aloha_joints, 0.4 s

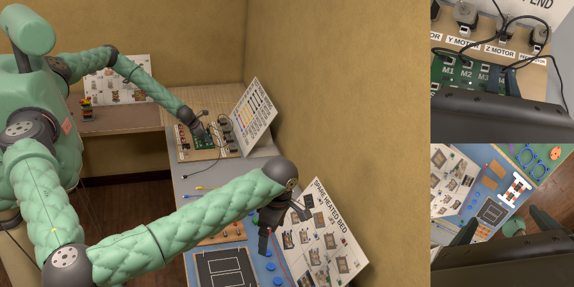R joints 98 74 -90 97 -87 97 -117, 728 -596 434, 0 0 -100, -65 -76 0, 110. L joints 57 69 -89 106 31 -41 65, 750 457 49, 61 -1 -79, -1 -100 0, 14. Torso joints 814. Base. Camera 424 -1307 1246, 17 81 -56, 98 -19 2
[0.994, 1.204, -1.553, 1.855, 0.548, -0.720, 1.134, 0.12, 1.702, 1.297, -1.572, 1.695, -1.522, 1.686, -2.040, 1.00, 0.814, 0.000, 0.000, 0.000]

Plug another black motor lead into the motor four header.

[1.025, 1.191, -1.590, 1.837, 0.599, -0.726, 1.105, 0.00, 1.703, 1.293, -1.572, 1.690, -1.521, 1.689, -2.040, 1.00, 0.812, 0.000, 0.000, 0.000]
